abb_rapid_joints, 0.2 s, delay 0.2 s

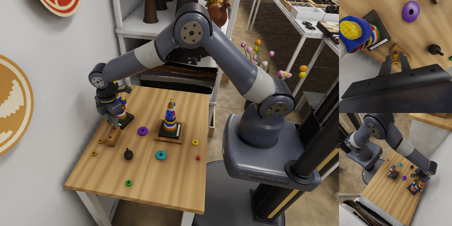R joints -6 58 59 0 63 -55, 635 56 84, 0 0 -100, -87 50 0, 25. Torso joints 471. Base. Camera 310 577 677, 12 -72 -68, -98 -19 2
MoveAbsJ [-5.5,57.5,59.5,0.1,63.0,-54.6], vmax, fine, tool0;
g_MoveTo 25.4;
Set_torso [471.5];
Set_base [0.0,0.0,0.0];

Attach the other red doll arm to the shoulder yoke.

MoveAbsJ [-5.5,57.1,59.4,0.1,63.5,-54.5], vmax, fine, tool0;
g_MoveTo 7.6;
Set_base [-0.2,0.0,0.0];
